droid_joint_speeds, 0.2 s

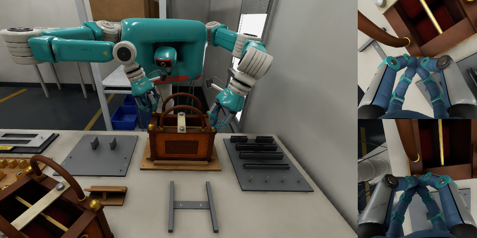R joints 68 67 -66 129 83 -67 152, 378 -167 1003, 14 33 -93, 28 -92 -28, 0, tips 0 -8 121, 9 0 121, 0 6 119, -10 0 123. L joints 86 16 -67 43 -78 82 -151, 555 -2 1003, -13 -33 -93, -97 24 5, 3, tips 0 8 121, 8 0 121, 0 -9 122, -7 0 119. Torso joints 493. Base. Camera 928 -299 1306, -78 34 -53, 39 92 3

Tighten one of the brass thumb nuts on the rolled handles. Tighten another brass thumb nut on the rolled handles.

[-0.01, 0.01, 0.00, 0.01, 0.00, 0.00, 0.02, 1.00, 0.000, 0.000, 0.000, 0.000, 0.000, 0.000, 0.000, 0.000, 0.000, 0.000, 0.000, 0.000, 0.01, 0.00, 0.00, 0.00, 0.00, 0.01, 0.00, 1.00, 0.000, 0.000, 0.000, 0.000, 0.000, 0.000, 0.000, 0.000, 0.000, 0.000, 0.000, 0.000, 0.000, 0.000, 0.000, 0.00]
